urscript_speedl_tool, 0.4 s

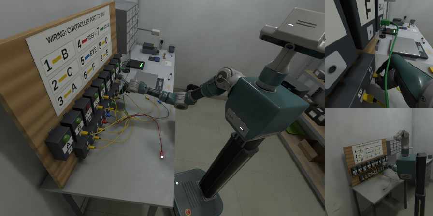R -207 699 936, -57 82 7, 11 0 99, 0, tips 12 36 123, 16 58 126, 7 45 62, -10 43 56, -22 41 51. Base. Camera 1562, 10 65 76, 99 -15 0

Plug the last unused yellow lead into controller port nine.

speedl(in_tool([0.004, -0.003, 0.003, 0.00, 0.00, 0.00]), a=5)
rq_move(255)
set_thumb([0.000, 0.000, 0.000])
set_index([0.000, 0.000, 0.000])
set_middle([0.000, 0.000, 0.000])
set_ring([0.000, 0.000, 0.000])
set_little([0.000, 0.000, 0.000])
set_base([0.000, 0.000, 0.000])
